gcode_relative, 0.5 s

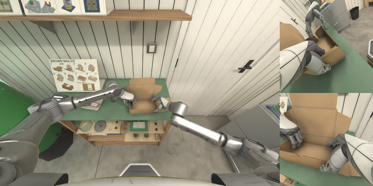R 561 -111 58, 7 54 -84, 100 2 9, 81, tips 13 16 134, 25 111 135, 12 115 135, -11 115 131. L 591 80 28, 1 1 -100, -5 100 1, 5, tips 17 -39 134, 25 -61 135, 7 -60 135, -11 -59 131. Base. Head 0 48. Camera 133 -1 695, 67 0 -74, 0 -100 0

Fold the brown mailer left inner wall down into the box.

T1 G91 G1 X0.0 Y0.0 Z0.0 A0.0 B0.0 C0.0 S80.1
T1 M100 (middle) -0.9 -1.6 -1.1
T2 G91 G1 X-0.6 Y0.6 Z-0.4 A-10.9 B-0.4 C0.1 S0.0
T2 M100 (thumb) 0.1 2.7 1.0
T2 M100 (index) -0.6 -1.2 1.2
T2 M100 (ring) -0.1 -1.5 1.1
